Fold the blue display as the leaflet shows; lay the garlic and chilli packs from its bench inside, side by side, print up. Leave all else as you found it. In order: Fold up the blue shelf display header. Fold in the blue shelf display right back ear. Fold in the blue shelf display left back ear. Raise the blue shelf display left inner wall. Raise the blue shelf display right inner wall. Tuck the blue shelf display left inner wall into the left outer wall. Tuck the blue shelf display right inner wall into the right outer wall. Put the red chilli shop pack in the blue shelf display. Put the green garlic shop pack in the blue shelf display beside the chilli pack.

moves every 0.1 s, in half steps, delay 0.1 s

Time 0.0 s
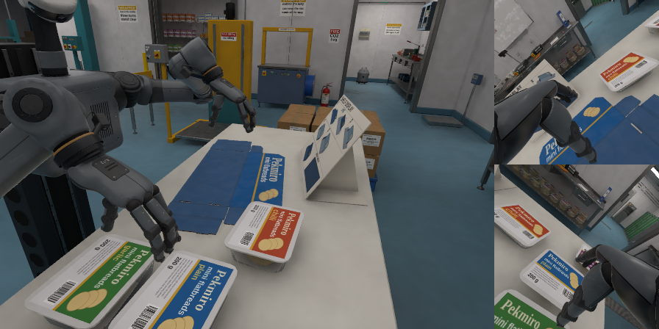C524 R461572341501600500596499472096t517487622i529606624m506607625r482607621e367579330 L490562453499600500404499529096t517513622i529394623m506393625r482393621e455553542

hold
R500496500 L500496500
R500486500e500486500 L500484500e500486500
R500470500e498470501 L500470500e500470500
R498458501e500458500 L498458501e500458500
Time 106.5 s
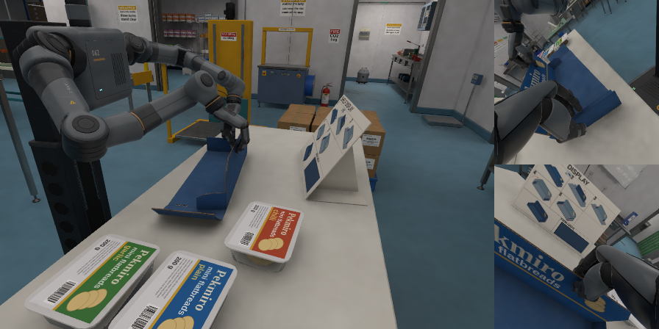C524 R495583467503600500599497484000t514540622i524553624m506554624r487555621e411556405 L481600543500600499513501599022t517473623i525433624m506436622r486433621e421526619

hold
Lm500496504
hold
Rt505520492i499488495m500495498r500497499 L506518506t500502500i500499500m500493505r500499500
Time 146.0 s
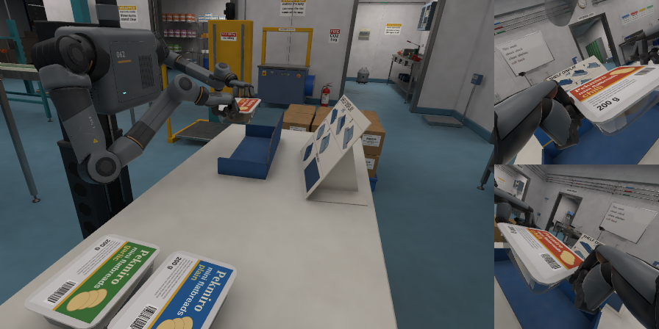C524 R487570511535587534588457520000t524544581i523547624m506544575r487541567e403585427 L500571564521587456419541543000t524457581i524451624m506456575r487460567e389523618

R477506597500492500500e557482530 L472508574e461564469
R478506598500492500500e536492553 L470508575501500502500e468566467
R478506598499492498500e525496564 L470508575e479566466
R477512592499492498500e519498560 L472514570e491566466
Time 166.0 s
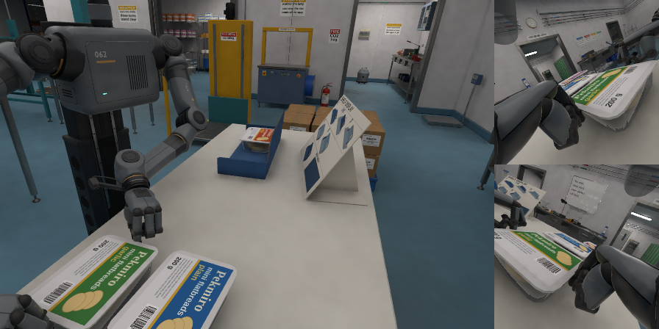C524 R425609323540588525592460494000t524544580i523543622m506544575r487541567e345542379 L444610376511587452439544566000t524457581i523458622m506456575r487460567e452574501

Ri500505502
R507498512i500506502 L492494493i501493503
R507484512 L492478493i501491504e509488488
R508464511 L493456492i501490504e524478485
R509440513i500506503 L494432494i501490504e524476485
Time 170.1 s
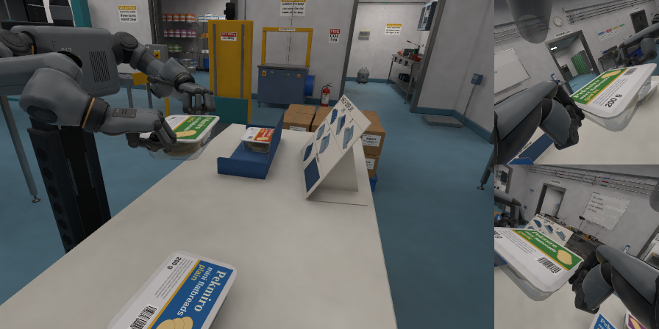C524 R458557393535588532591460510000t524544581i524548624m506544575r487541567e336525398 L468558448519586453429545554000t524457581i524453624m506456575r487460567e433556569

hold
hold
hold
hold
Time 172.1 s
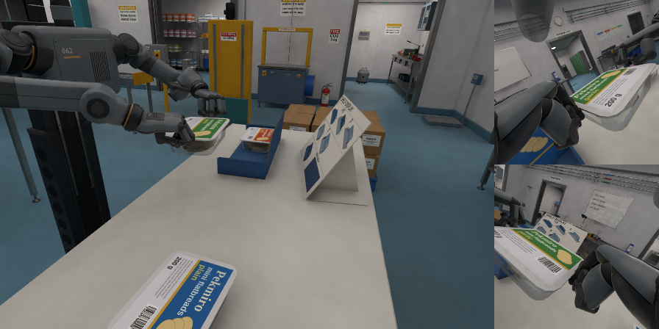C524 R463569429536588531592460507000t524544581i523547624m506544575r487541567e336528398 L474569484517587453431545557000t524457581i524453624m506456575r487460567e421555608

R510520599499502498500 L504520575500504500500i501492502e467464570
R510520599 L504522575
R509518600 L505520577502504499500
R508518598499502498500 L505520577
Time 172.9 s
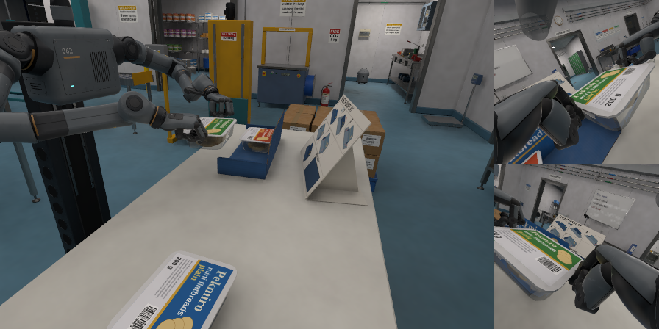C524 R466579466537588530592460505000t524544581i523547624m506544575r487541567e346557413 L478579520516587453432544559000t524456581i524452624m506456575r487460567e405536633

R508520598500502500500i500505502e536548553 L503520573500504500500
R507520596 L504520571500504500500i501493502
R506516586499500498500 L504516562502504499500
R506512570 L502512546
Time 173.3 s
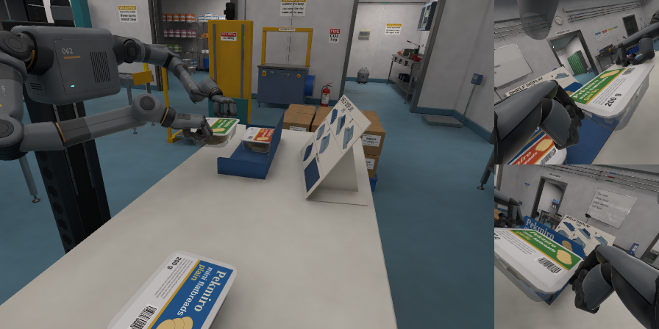C524 R468583484537588530592460503000t524544581i524548624m506544575r487541567e352566423 L480584538515587452433544560000t524457581i524452624m506456575r487460567e399527638

R504508550 L501508527
R500504530i500503501 L497502506
hold
hold
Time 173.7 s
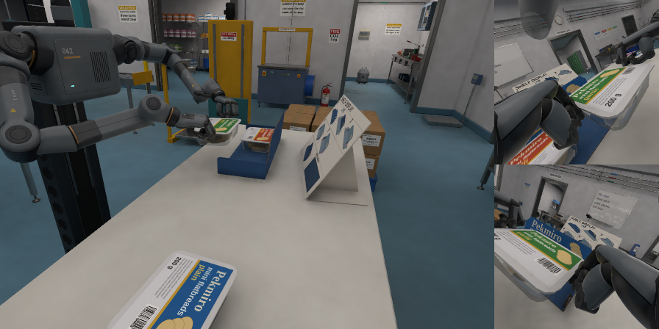C524 R468585490537588529592460503000t524544581i523547624m506544575r487541567e353569427 L481586545514587452433544560000t524456581i524452624m506456575r487460567e398525639

Li501493502
R500504513498500501500 L495502491
R497520515498502501500 L497518490502504499500
R497536515500502500500 L499536489502506499500
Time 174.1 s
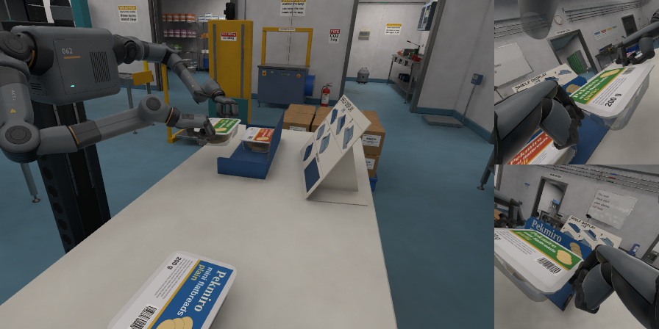C524 R468586490537588529592460502000t524544581i523547624m506544575r487541567e353570428 L481587545514587452433544560000t524457581i524452624m506456575r487460567e398526638

R497548515 L499546489
R499554514500500500500 L498552488499504498500
R502556512 L498554488i501492502
R504552512 L498550488
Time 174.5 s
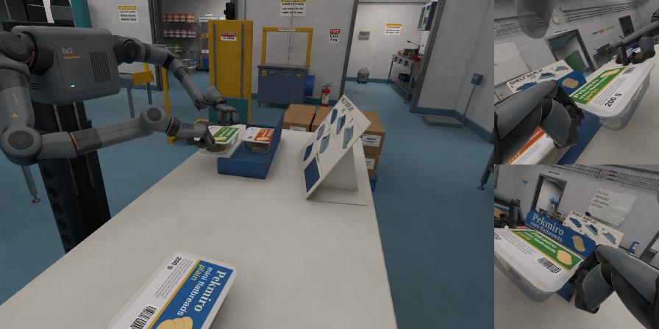C524 R468597491538588528592461501000t524544581i523547624m506544575r487541567e349574432 L482598545513587452435544562000t524457581i523453624m506456575r487460567e400534636

R502542512 L496542488502502499500i501491502
R502532512e501508515 L498532488
R502526512499500498500e503506514 L498526488i501490502
R502522512e503506514 L496520488
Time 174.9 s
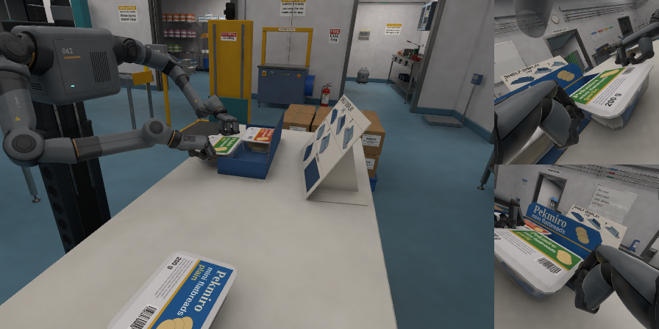C524 R468606491538588528592460501000t524544581i523547624m506544575r487541567e348576435 L483607544513587452435544562000t524457581i524453624m506456575r487460567e401539634

Re504506512
Li501490502
Li501489502
hold
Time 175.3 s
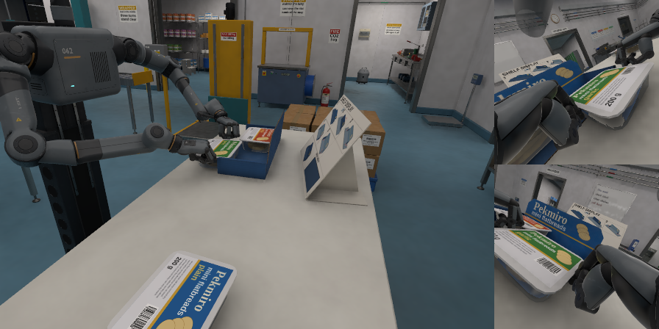C524 R469609491538588528592460500000t524544581i523547624m506544575r487541567e348577436 L483609545513587452435544562000t524457581i524452624m506456575r487460567e401540633

R499496507 L497496495
R497496490498496501500i500505501 L498496513502498499500
R482496480493494499500 L485496526504496495500i501490502
R452496487482496496500i500501500 L454498532514498488500i500496501
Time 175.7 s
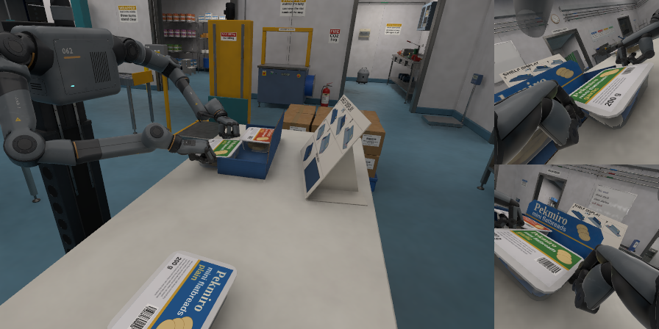C524 R468608490538588529592460501000t524544581i524550625m506544575r487541567e348576434 L483609546513587452435544562000t524456581i524448625m506456575r487460567e400540634

R424496507475500495500i500499500 L422498524521500484500i500504499
R411494530471500493500 L404496511524500480500i499506498
R420496550474500494500i500499500e452522521 L406496490520500482500i500506498
R449498573485500497500i500498499e482524539 L422498456511500492500
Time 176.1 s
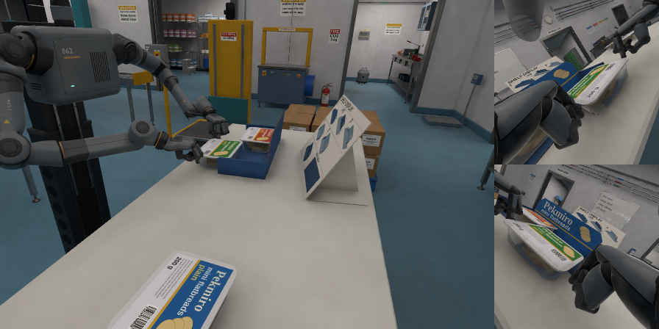C524 R454608491541590515590457510000t524544581i524549624m506544575r487541567e337578433 L469609551523590464439543567000t524456580i524450625m506456575r487460567e383542639

R487500580e512522548 L453500434505500497500
R527502554e537512539 L502502440
R554502523i500501500e551500522 L538500457
R564502501e554492512 L557500471
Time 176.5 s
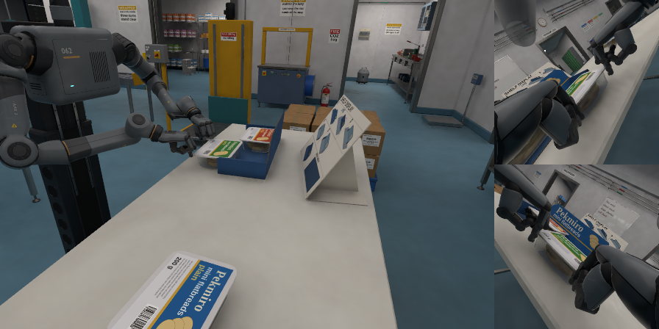C524 R452607505542590508589457513000t523544581i523547624m506544575r487541567e341582442 L460608539528591469441542569000t524456580i523453624m506456575r487460567e378553635

R566500487e551488506 L564500479498500501500i500502499
R564498484e549486506 L566498483
R564498484e549484506 L565496485i500499500
R565500485e549482507 L565498485i500498501
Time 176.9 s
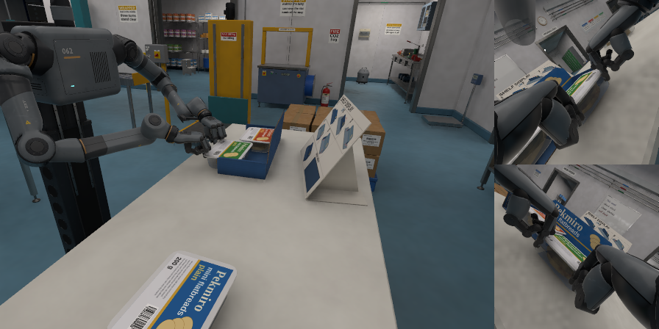C524 R466607503542590508590457513000t523544581i523547624m506544575r487541567e352579444 L474608534527591468441542569000t524456580i523455623m506456575r487460567e392553631

R567500484 L565500485
R565500485 L567498484
R548488488 L551486488
R508460493 L510460501i500501500
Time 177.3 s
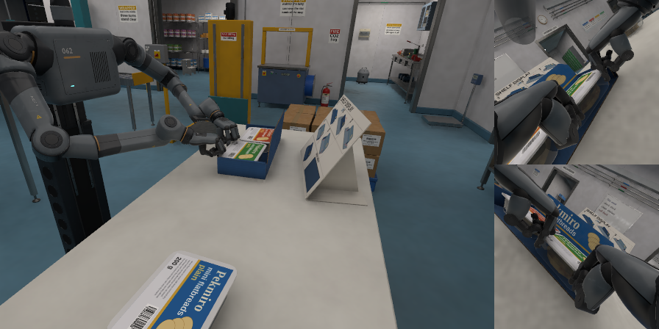C524 R480608500542590509590457512000t523544581i523547624m506544575r487541567e362575446 L488608531527591468441542569000t524456580i523453624m506456575r487460567e404551626

R474440498 L476442511
R462440502 L464440513i500501500
R470458503 L471456509
R488482502 L488480504
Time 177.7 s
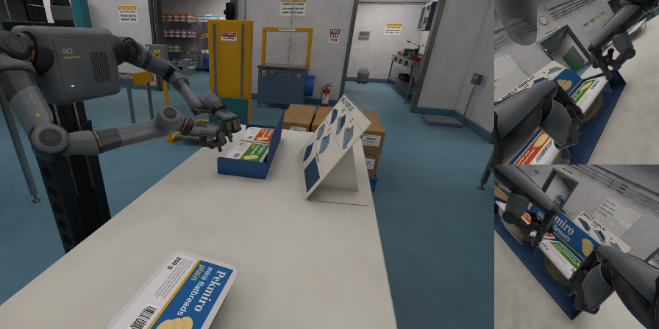C524 R476596500543590509589457512000t523544581i523547624m506544575r487541567e360574441 L484597533528591469441542569000t524456581i523453624m506456575r487460567e401544632

R500498500
hold
hold
hold
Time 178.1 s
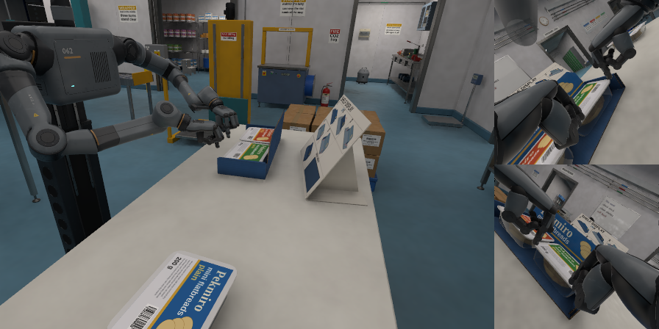C524 R475595500542590509589457512000t523544581i523547624m506544575r487541567e360574441 L484596534527591468441542569000t524456581i523453624m506456575r487460567e401543632

hold
R500498500 L499500498
L499500498
hold
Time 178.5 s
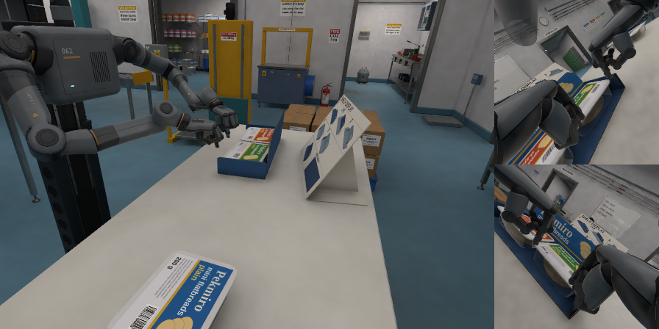C524 R475595500542590509589457512000t523544581i523547624m506544575r487541567e360574441 L483596533527591468441542569000t524456581i523453624m506456575r487460567e401543632

hold
R490484503e501494490 L492482502
R484466504 L484464504
R475446504 L474444507
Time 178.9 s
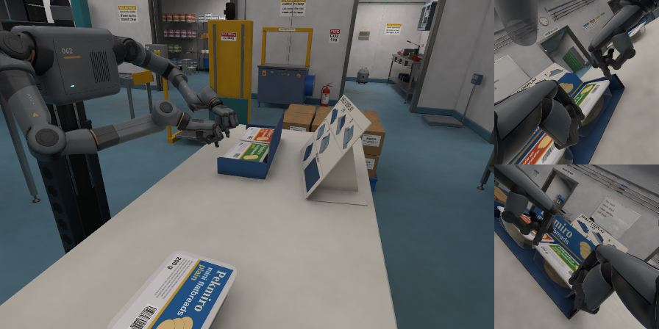C524 R474594500542590509589457512000t523544581i523547624m506544575r487541567e360574440 L483594534527591468441542569000t524456581i523453624m506456575r487460567e400542633

R467432506 L468430508e490436524
R464426508 L465424507
R467428506 L467426506
R475442504 L472442504
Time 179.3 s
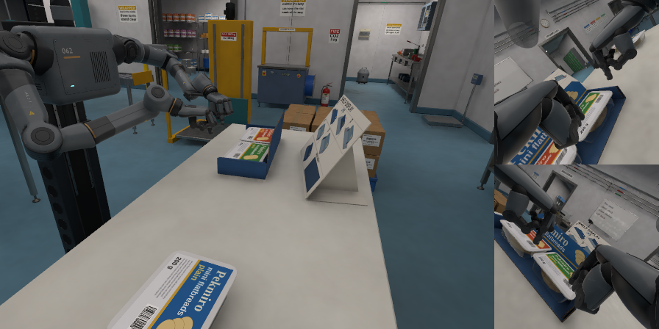C524 R467578502543590509589457512000t523544581i523547624m506544575r487541567e360572437 L475578535527591468441542569000t524456581i523453624m506456575r487460567e396526639

R484460504 L480460502
R492480502 L491478500
hold
R500500500
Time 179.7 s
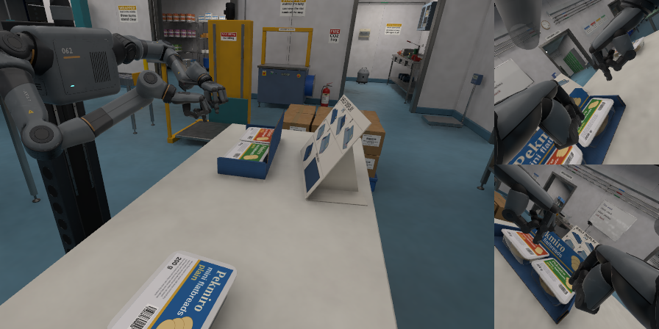C524 R464571502542590509589457512000t523544581i523547624m506544575r487541567e361571436 L472571536527591469441542569000t524456581i523453624m506456575r487460567e395521640

hold
hold
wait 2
L503502501
hold
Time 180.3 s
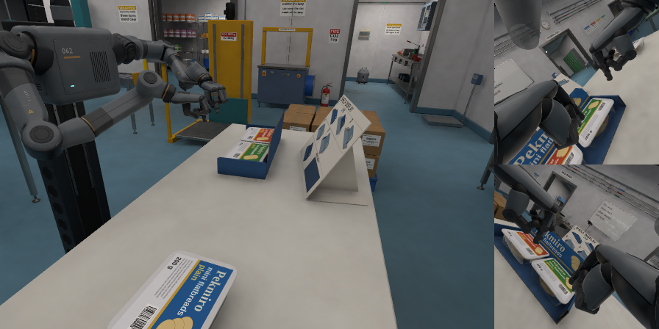C524 R464571502542590509589457512000t523544581i523547624m506544575r487541567e361571436 L472571536527591469441542569000t524456581i523453624m506456575r487460567e395521640

L500500500
hold
hold
hold
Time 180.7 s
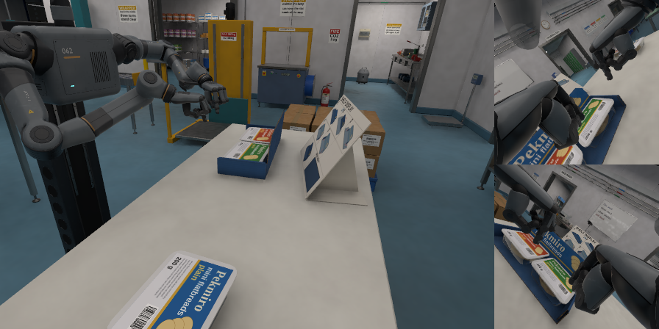C524 R464571502542590509589457512000t523544581i523547624m506544575r487541567e361571436 L472571536527591469441542569000t524456581i523453624m506456575r487460567e395521640

hold
hold
hold
hold
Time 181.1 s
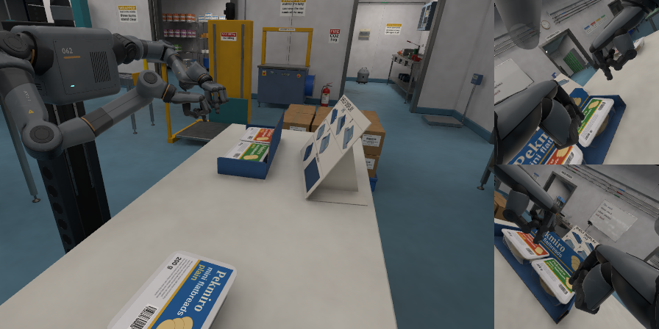C524 R464571502542590509589457512000t523544581i523547624m506544575r487541567e361571436 L472571536527591469441542569000t524456581i523453624m506456575r487460567e395521640

done
